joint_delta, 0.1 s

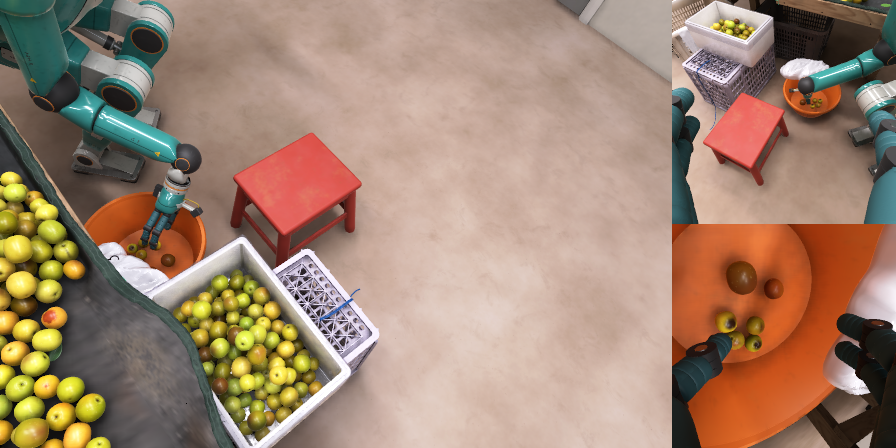R joints 30 -1 17 87 -31 -87 101, 266 -381 148, -31 -46 -83, -16 -84 53, 79, tips 0 -49 146, 12 47 147, -12 48 147. L joints 96 53 -16 96 -64 91 -138, 539 51 739, -27 -81 -52, -94 34 -5, 126, tips 0 75 145, 12 -74 147, -12 -74 147. Torso joints 110. Camera 625 -918 1241, 8 50 -86, 99 7 14

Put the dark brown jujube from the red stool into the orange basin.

R511490530534504503543501t500500500m500500500
